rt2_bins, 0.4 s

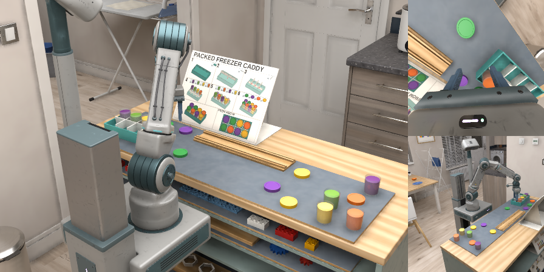R 437 277 114, 0 -1 -100, -76 66 0, 65. Base. Camera -840 -948 910, 69 57 -44, 63 -78 -2

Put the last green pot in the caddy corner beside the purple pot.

0 124 49 125 128 128 128 104 128 128 128
